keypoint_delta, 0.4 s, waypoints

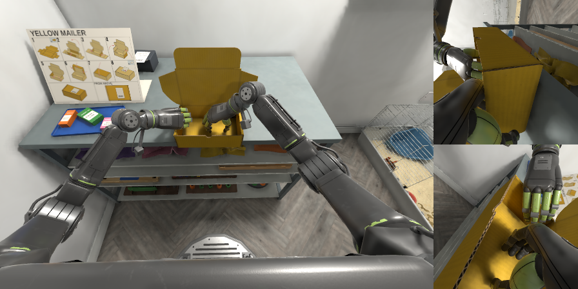R 3 517 456, 0 99 16, -100 -1 4, 46, tips 15 16 124, 21 78 125, 4 77 125, -12 78 122, -28 80 109. L -150 494 482, 8 64 76, -100 0 10, 34, tips 15 -22 124, 21 -71 125, 4 -71 125, -13 -72 121, -27 -74 109. Base. Head -1 54. Camera 536, 0 81 59, 100 0 0

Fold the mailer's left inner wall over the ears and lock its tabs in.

R494488499503498498517503498t500505500i500497500m500495500r500495500l500494500 L506482483495522479487521485t500494500i500501500m500501500r500502500l500502500 B500500500
